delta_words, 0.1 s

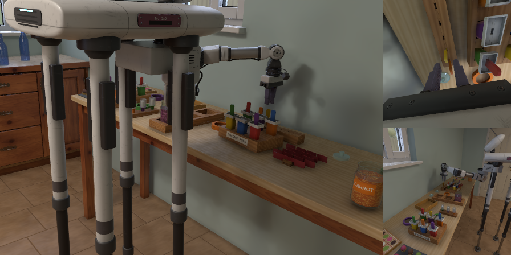R 374 393 1636, -2 100 0, -75 -1 -67, 26. Base. Camera 1407, 1 31 95, 100 -4 0

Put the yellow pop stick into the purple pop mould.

R down 12 ccw 1 B500500500
